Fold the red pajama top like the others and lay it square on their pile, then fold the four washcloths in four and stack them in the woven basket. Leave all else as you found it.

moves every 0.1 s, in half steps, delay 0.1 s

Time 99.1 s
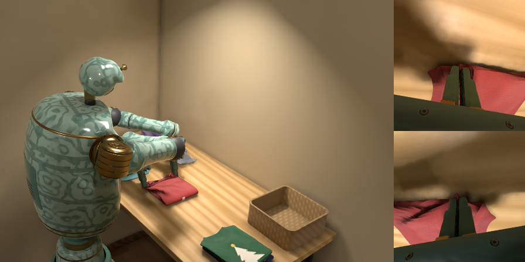C526 R458763641529595492438525574002e488690592 L489763667516597481563475426004e411707698

hold
R500500500500500500540 L500500500500500500540
R500500500500500500540 L500500500500500500540
R499500498500500500540 L500500500500500500540
R499500498500500500519
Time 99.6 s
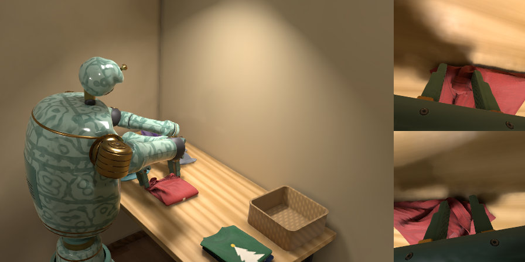C526 R458763641529595492438525574042e488690592 L489763667516597481563475426047e411707698

L499498498
hold
hold
hold
R498496501 L498496501
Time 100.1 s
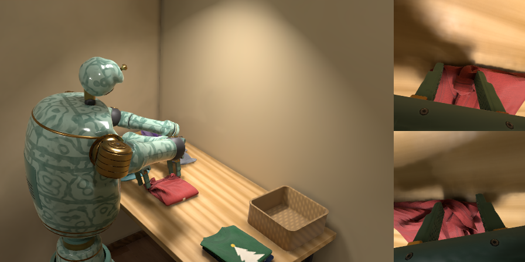C526 R458763641529595492438525574050e488690592 L489763667516597481563475426049e411707698

R493480507 L493482507
R489464512504500502500 L489464512501500502500
R491448511510500508500 L491448511507500507500
R499438506515500511500 L496438505516500513500
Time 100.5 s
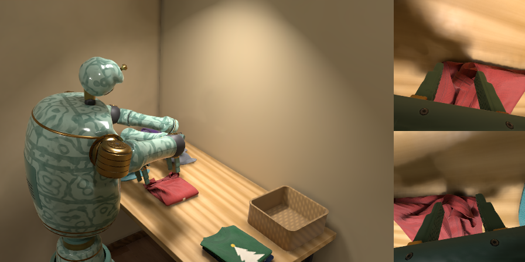C526 R456757643527596495437522574050e488687593 L488757669515597482563477426049e410705700

R506432498517500515500 L505432497518500516500
R510432493518500516500e551478461 L509432492518500516500
R512440489515500514500e547484458 L511438488516500513500
R514454488511500509500 L511450485512500511500
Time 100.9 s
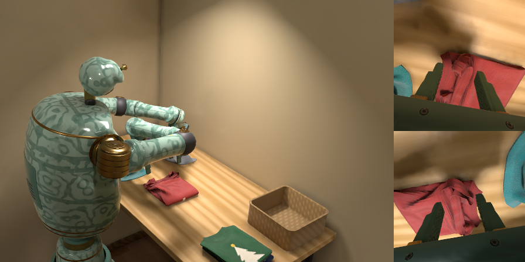C526 R458743642517598508435505576050e497680587 L489743668504600496564494424049e419694701

R509474492506500505500 L506474491507500507500
L502492496
hold
hold
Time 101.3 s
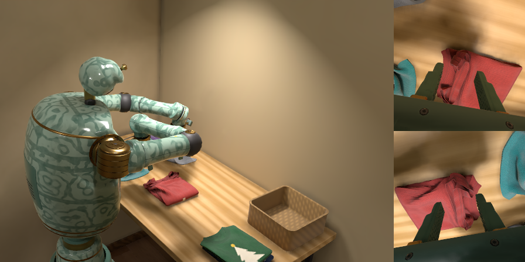C526 R460738641513598512435499576050e502678582 L490738667500600501565500424049e425688699

hold
R514500485500500500492 L509500482500500500493
R530502473 L523500463
R545506460 L535504445
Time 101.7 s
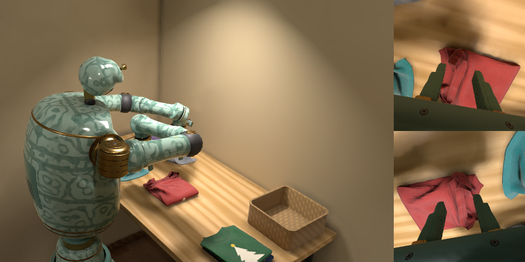C526 R462738639513598512435500576042e504678581 L492738664500600500565500424042e427688698

R555510450 L539510432
R558516446e538516435 L542516430
R556522447e533522434 L543518432499500498500
R553526450e527522436 L543522435497500499500
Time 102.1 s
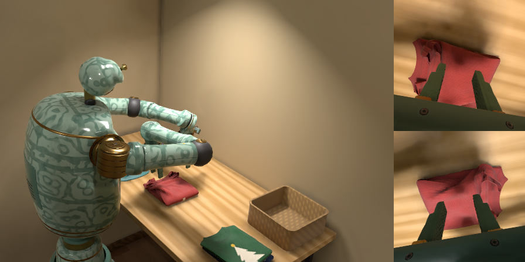C526 R474741628513598512435499576042e512680568 L501741650500600500565501424042e437689688

R548530453e522526437 L543528442
R546540457e514532439 L539540447
R542546462e508538444 L535548452
R530542470e504532456 L526544463
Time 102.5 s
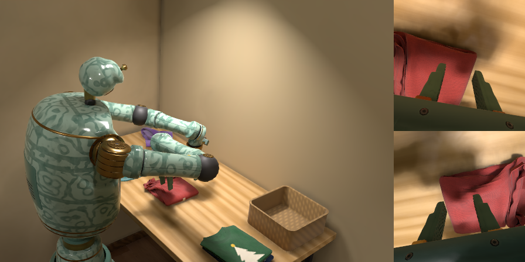C526 R485749618513598511435500576042e517686553 L510749637499600499565500424042e447693675

R520534479500502500500 L516536474
R510518490 L509520489
hold
hold
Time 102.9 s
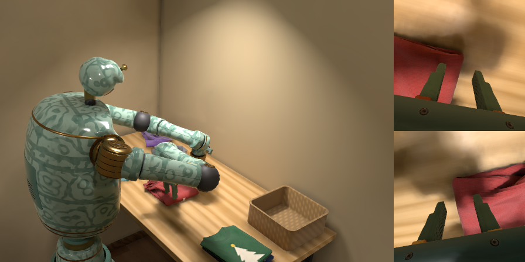C526 R489756614513599511436500577042e518692545 L513755632499600499565500424042e450697667

hold
R496510501 L497512502
R494522502 L495524503
R492530503 L495532503502500499500
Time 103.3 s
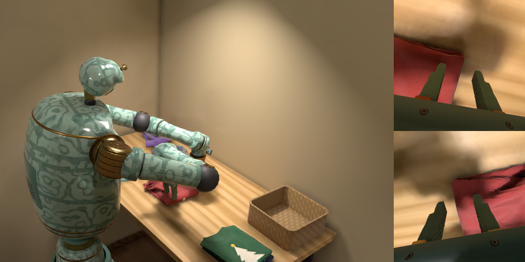C526 R489757614513599511436500577042e517692545 L513757633500600499565500424042e449698667

R494534502 L493536505
R496532501 L495534503
R494526502 L495528503
R496514501 L496514501
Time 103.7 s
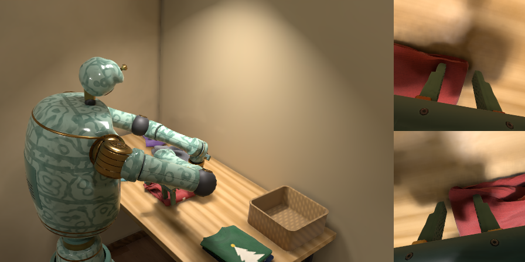C526 R488764615513599511436500577042e516697546 L512765634500600500565500424042e448702666

hold
hold
L500502500
hold
hold
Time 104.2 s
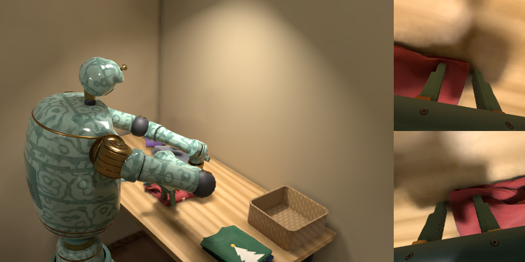C526 R487766615513598511436500577042e515699546 L512766634500600500565500424042e447703666

R500500500
R500502500 L498502501
hold
R498502501 L500504500
hold
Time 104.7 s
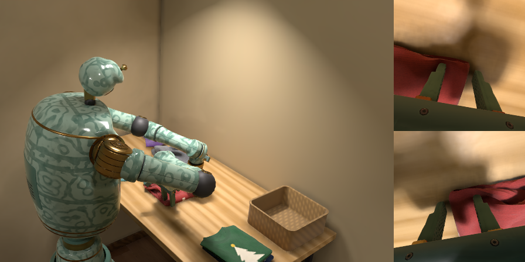C526 R487766615513598511436500577042e515699546 L512766634500600500565500424042e447703666

R500502500
R500504500 L498504501
hold
hold
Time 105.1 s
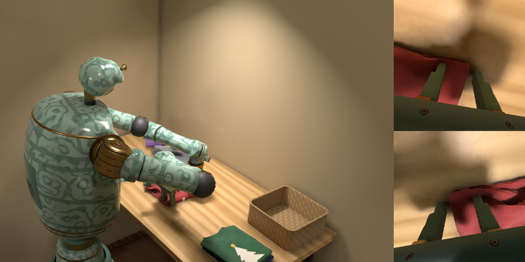C526 R487766615513598511436500577042e515699546 L512766634500600500564500424042e447703666

R500502500
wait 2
R500502500499498498460 L498504501500500500460
R500502500499498498460 L498504501500500500460
R500502500500500500471 L499504498499500498468
R500504500
hold
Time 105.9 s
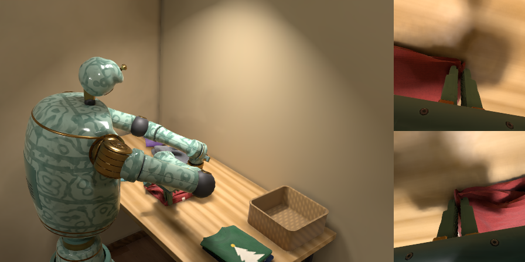C526 R487766615513598511435500576006e515699546 L512766634501600501564500424007e447703666

hold
hold
hold
R500504500 L499504498
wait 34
R501496502 L500496500
R501486502 L498486501
R498476501 L498476504498500501500
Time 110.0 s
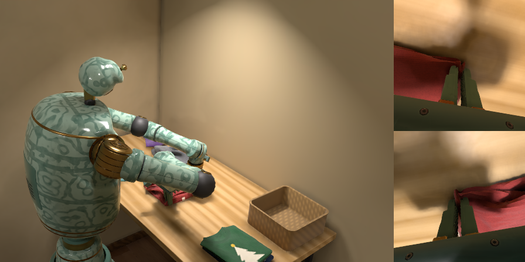C526 R487766615513598511435500576006e515699546 L512766634501600500564500424007e447703667

R497470502 L497468507
R495464503 L495462506
R495458506497500499500 L494458509
R493452507 L492452510
